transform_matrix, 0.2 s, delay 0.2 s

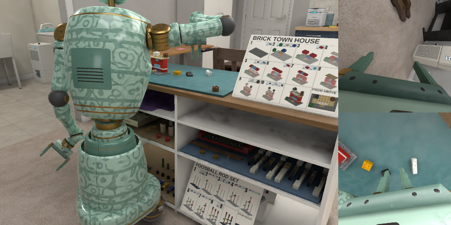R 484 -358 894, -1 1 -100, 42 -91 -1, 27. L 18 392 362, -43 63 -64, -4 70 72, 110. Base. Camera -1089 -561 1148, 91 21 -36, 22 -97 -1
right matrix: 0.907 0.422 -0.008 0.484 0.422 -0.907 0.005 -0.358 -0.005 -0.008 -1.000 0.894; gripper: 0.027
left matrix: -0.901 -0.045 -0.432 0.018 -0.338 0.696 0.633 0.392 0.272 0.716 -0.643 0.362; gripper: 0.110
base: 0.000 0.000 0.000

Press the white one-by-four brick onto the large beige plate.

right matrix: 0.916 0.401 -0.008 0.484 0.401 -0.916 0.000 -0.430 -0.007 -0.003 -1.000 0.853
left matrix: -0.901 -0.045 -0.432 0.018 -0.338 0.696 0.633 0.392 0.273 0.716 -0.642 0.361
